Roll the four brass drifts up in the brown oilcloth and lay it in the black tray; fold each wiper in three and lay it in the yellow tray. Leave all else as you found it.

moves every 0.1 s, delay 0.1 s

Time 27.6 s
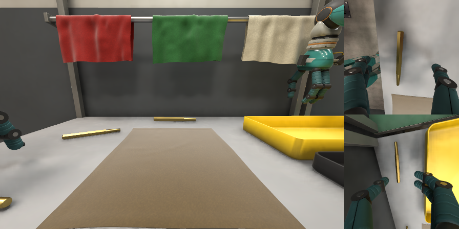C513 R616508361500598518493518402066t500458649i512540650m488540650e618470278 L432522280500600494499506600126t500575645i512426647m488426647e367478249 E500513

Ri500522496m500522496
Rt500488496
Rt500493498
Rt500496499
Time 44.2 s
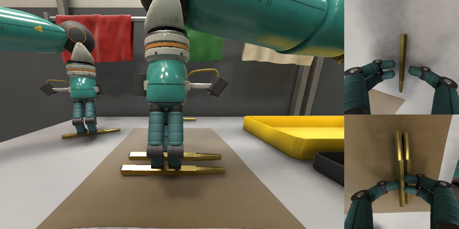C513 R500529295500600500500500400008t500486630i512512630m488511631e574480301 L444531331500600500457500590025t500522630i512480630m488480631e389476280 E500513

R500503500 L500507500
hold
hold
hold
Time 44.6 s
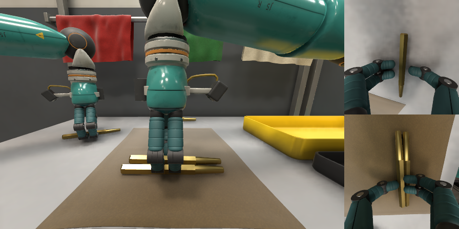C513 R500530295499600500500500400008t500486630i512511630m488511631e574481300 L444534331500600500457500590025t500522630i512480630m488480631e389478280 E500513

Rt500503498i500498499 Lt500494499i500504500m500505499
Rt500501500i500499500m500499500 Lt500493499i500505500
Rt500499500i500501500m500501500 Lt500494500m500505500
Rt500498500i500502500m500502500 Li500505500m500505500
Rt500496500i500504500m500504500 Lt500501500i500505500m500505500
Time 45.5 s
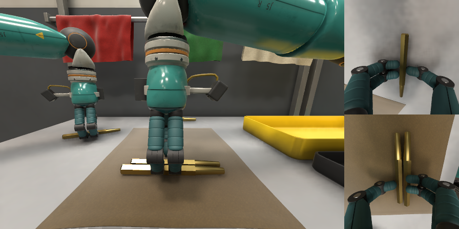C513 R500530295500600500500500400018t500481630i512517630m488516631e574481301 L444534331500600500457500590012t500517629i512488631m488488631e389478280 E500513

Lt500496498i500502499m500502498
Lt500497499
Li500503499m500503499
hold
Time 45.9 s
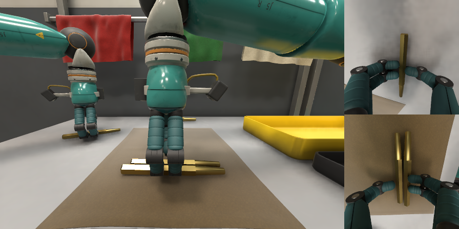C513 R500530295500600500500500400024t500479629i512520630m488520631e574481300 L444534331500600500457500590009t500515629i512489630m488489630e389478280 E500513

Lm500502500
hold
Rt500498500i500502500m500502500 L500500500t500497499
R500497500 L500497500
R500493500 L500493500
R500491501 L500491500m500502499
R500492500 L500490500t500497499i500503499m500503499
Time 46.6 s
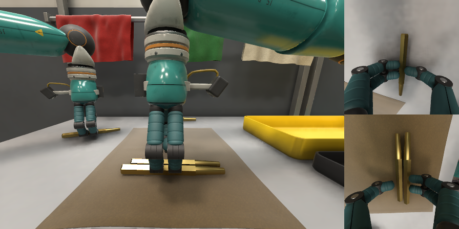C513 R500528296499600500500500400027t500477629i512521631m488522631e574479301 L444531331500600500457500590008t500514629i512489630m488489630e389476280 E500513

R500492500 L500490500
R500492500 L500490500
R500495500 Lt500496498i500503499m500503499
L500498500
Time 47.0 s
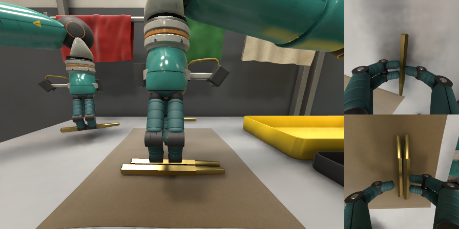C513 R500525296500600500500500400027t500477629i512522631m488522631e574478301 L444528331500600500457500590008t500514629i512489630m488489630e389475281 E500513

hold
hold
R501499510501500500500
R501498521503500500500
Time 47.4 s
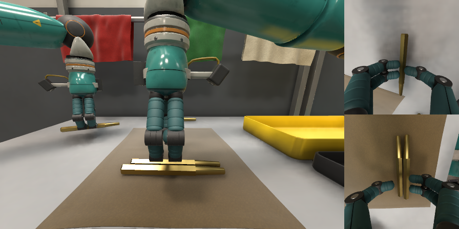C513 R500525296500600500500500400027t500477629i512522631m488522631e574478301 L443528331500600500457500590007t500514630i512489630m488489631e389475281 E500513

R501497532504500500500
R501497540504500500500
R502498543504501500500 L500499500
R502499544505500500500
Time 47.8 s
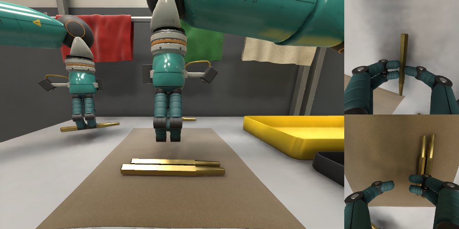C513 R500524311500600505500505400027t500477629i512522631m488522631e574476301 L443528331500600500457500590007t500514630i512489630m488489631e389475281 E500513

R502499544505500500500
R501499543505500500500
R501500543505500500500
R501500543505500500500
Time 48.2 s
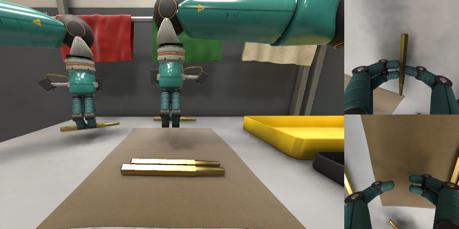C513 R501523330500599511500511401027t500477629i512522631m488522631e572474301 L443528331500600500457500590007t500514630i512489630m488489631e389475281 E500513

R501500543504500500500
R501500544504500500500
R501502543503501500500
R501503543
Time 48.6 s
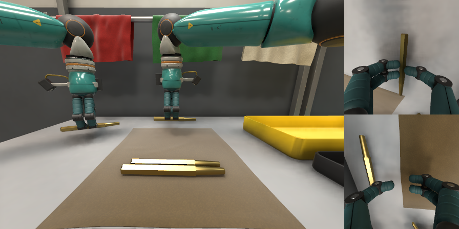C513 R501523348500599516500516401027t500477629i512522631m488522631e567473302 L443528331500600500457500590007t500514630i512489630m488489631e389475281 E500513

R501504539
R501504533502501500500
R500504525
R500502518 Li500504498
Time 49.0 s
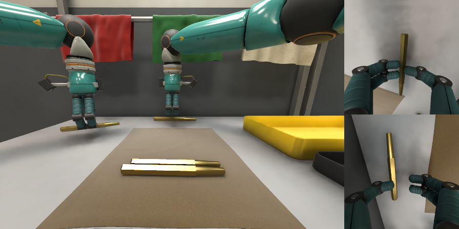C513 R502525365500599517498517401027t500477629i512522631m488522631e554472302 L444528331500600500457500590007t500514630i512489630m488489631e389475281 E500513

R500501509
hold
hold
R500500500
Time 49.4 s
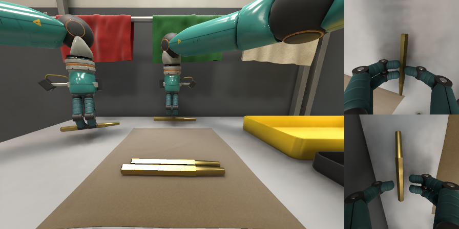C513 R501526367500599517498517402027t500477629i512522631m488522631e551472302 L444528331500600500457500590007t500514630i512489630m488489631e389475281 E500513

hold
hold
R499502503499501500500
R497506506497502500500
R496510505496502501500
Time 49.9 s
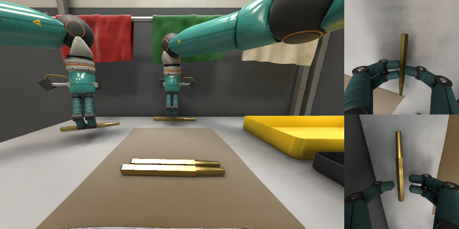C513 R501526368500599517498517401027t500477629i512522631m488522631e550472302 L444528331500600500457500590007t500514630i512489630m488489631e389475281 E500513

R498512503
R500513502499501500500
R501514501
R499510500
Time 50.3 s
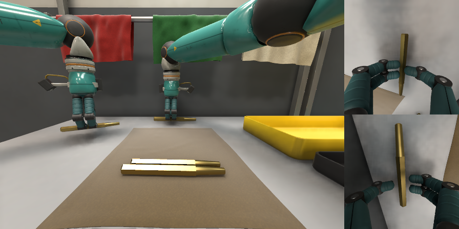C513 R501531369500599512496512401027t500477629i512522631m488522631e543473300 L444528331500600500457500590007t500514630i512489630m488489631e389475281 E500513

hold
R500501500
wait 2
Rt500506500i500496500m500495500
hold
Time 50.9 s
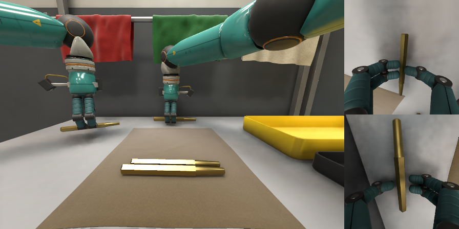C513 R500533369500599512495512401027t500477629i512521630m488521630e542475300 L443528331500600500457500590007t500514630i512489630m488489631e389475281 E500513

Ri500496500
Rt500503500i500496500m500495500
Rt500497500i500496500m500496500
Ri500496500m500495500
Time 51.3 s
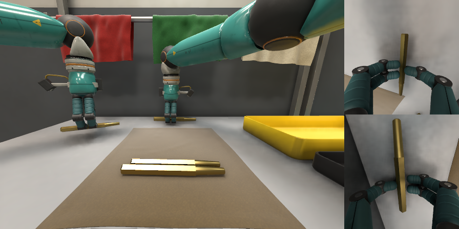C513 R500534369500599512495512401017t500483629i512517630m488516630e542475300 L443528331500600500457500590007t500514630i512489630m488489631e389475281 E500513

Ri500499500m500501500
Rt500502500m500500499
Rt500505498i500499499m500499499
Rt500507498i500497499m500496499
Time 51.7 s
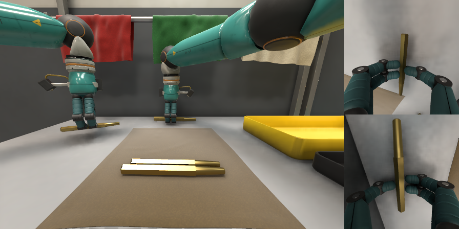C513 R500534369500599512495512401017t500481629i512514630m488514630e542475300 L443528331500600500457500590007t500514630i512489630m488489631e389475281 E500513

hold
Ri500496499m500496499
Rt500505498
R500499500m500496498
R500497500
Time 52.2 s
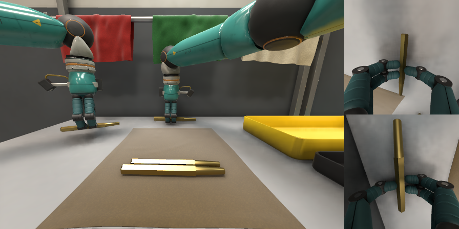C513 R500534369500599513495513401013t500483629i512514630m488513630e542475300 L443528331500600500457500590007t500514630i512489630m488489631e389475281 E500513

R500494500i500496498
R500492499
R500492499
R500491500
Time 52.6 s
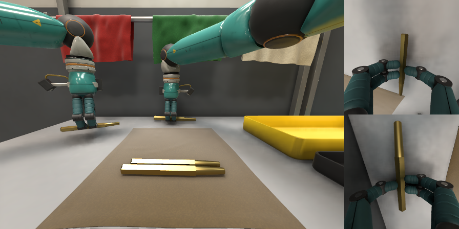C513 R501531369500599512495512401012t500484629i512513630m488513630e543474300 L443528331500600500457500590007t500514630i512489630m488489631e389475281 E500513

R499490499
R500491499
R500494499
R500497500
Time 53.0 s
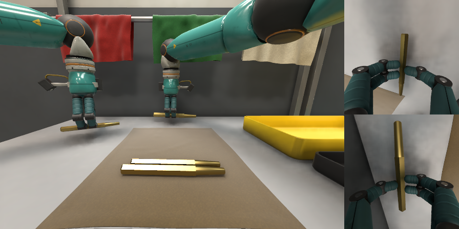C513 R500528369500599513495513401012t500484629i512513630m488513630e543472300 L443528331500600500457500590007t500514630i512489630m488489631e389475280 E500513

R500498500 L500500500
hold
hold
hold
R500497492
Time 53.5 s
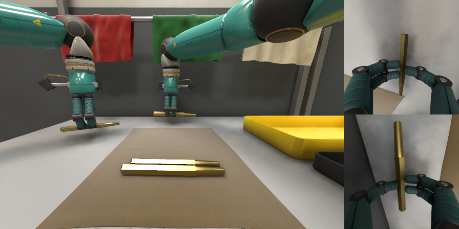C513 R500528369500599512495512401012t500484629i512513630m488513630e543472300 L443528331500600500457500590007t500514630i512489630m488489631e389475281 E500513

R499495483500499500500
R500495474
R500495468499499500500
R500497465498500500500
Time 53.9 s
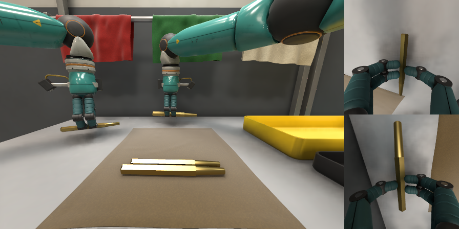C513 R500526361500599513496513401012t500484629i512513630m488513630e556473302 L444528331500600500457500590007t500514630i512489630m488489631e389475280 E500513

R498498464497500500500
R498499464497500500500
R499499465497499500500
R499499465496499500500
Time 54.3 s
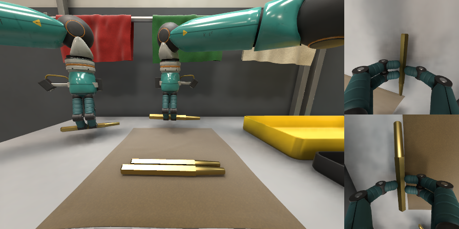C513 R500526348500599511497511401012t500484629i512513630m488513630e563474302 L443528331500600500457500590007t500514630i512489630m488489631e389475280 E500513

R499500465496500500500 Li500505497m500502500
R499500465497500500500
R498499465497499500500
R499499466497500500500
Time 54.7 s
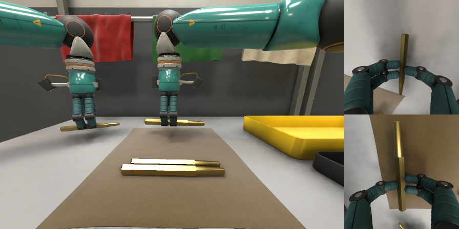C513 R500526333500600507497507400012t500484629i512513630m488513630e569475302 L443528331500600500457500590007t500514630i512489630m488490631e389475280 E500513

R499500466497500500500
R499500465497499500500
R499500465497499500500
R499500466497500500500
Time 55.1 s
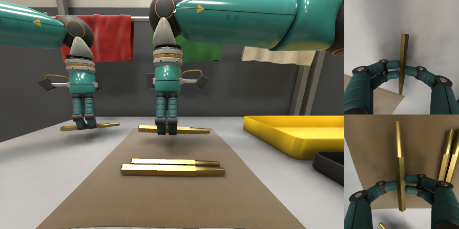C513 R499526318500600503498503400012t500484629i512513630m488513630e572477301 L443528331500600500457500590007t500514630i512490630m488490631e389475280 E500513

R499501466497500499500
R499502469
R499505475499500500500
R499508485
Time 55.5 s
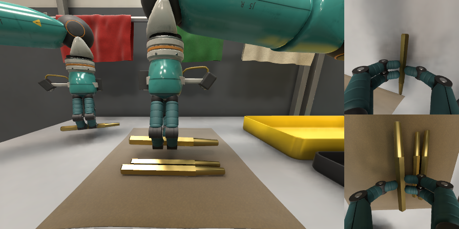C513 R499527302500600500498500400012t500484629i512513630m488513630e573479301 L443528331500600500457500590007t500514630i512490630m488490631e389475281 E500513

R500510494
R500506499
hold
hold
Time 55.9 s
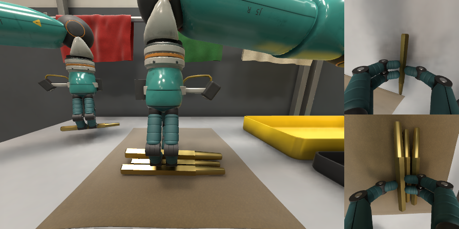C513 R499530299500600500498500400012t500484629i512513630m488513630e573481301 L443528331500600500457500590007t500514630i512490630m488490631e389475281 E500513

R500499500
R500500500t500504498i500497499
Rt500501500i500499500m500499500
Rt500499500i500501500m500501500
Rt500498500i500503500m500502500
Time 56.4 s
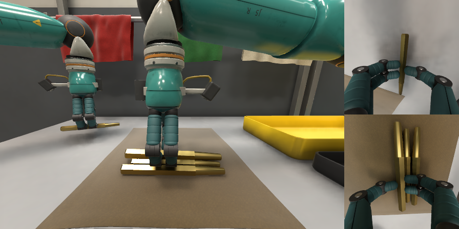C513 R499531299500600500498500400012t500484630i512513630m488513630e573481301 L443528331500600500457500590007t500514630i512490630m488490631e389475281 E500513

Rt500496500i500504500m500504500
Rt500494500i500507500m500507500 Lm500503498
Ri500506500m500507500
hold
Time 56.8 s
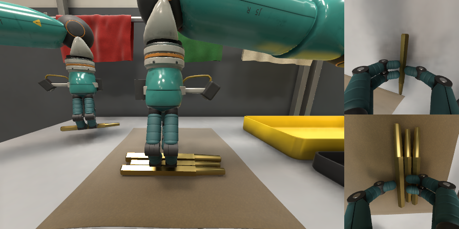C513 R499530300500600500498500400022t500479630i512518630m488518630e573481301 L443528331500600500457500590007t500514630i512490630m488490631e389475281 E500513

hold
Rm500501501
hold
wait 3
R500494500 L505496495500502500500
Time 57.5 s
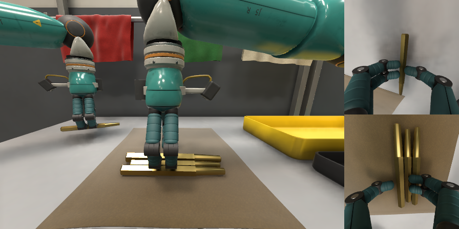C513 R499530299500600500498500400027t500477630i512521630m488522631e573481301 L443528331500600500457500590007t500514630i512490630m488490631e389475281 E500513

R501488500 L510493490500504500500
R505483500 L516490484500506500500
R510482500 L520490480500508500500
R517486499500499500500 L523492479500509500500
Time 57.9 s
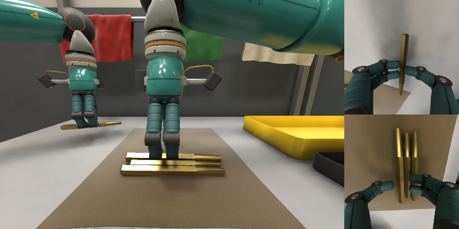C513 R500526300500600500498500400027t500477630i512521630m488522631e573479301 L447526327500600500462500593007t500514630i512490630m488490631e389474281 E500513

R522492498 L524496479500508499500e507497506
R524496498 L525499479500508499500
R525497498 L525500478500508500500
R525497498 L526499479499507500500
